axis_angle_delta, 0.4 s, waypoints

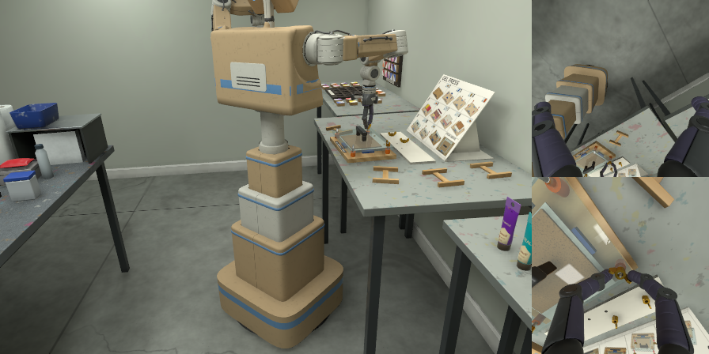R 411 -222 894, 0 0 -100, 98 18 0, 21, tips 0 -19 146, 0 18 147. L 391 429 1130, 0 0 -100, 98 18 0, 126, tips 0 101 127, 0 -103 129. Base. Camera -1158 -1090 1412, 65 65 -40, 68 -73 -6

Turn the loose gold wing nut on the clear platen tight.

right position: -0.1 0.1 2.0; rotation: 0.01 0.00 1.00 30.5; gripper: 2.0; thumb: 0.0 0.0 0.0; index: 0.0 -0.1 0.0
left position: 0.0 0.0 0.0; rotation: -0.19 0.98 0.04 0.4; thumb: 0.0 0.1 -0.1; index: 0.0 0.0 0.0
base: 0.0 0.1 0.0
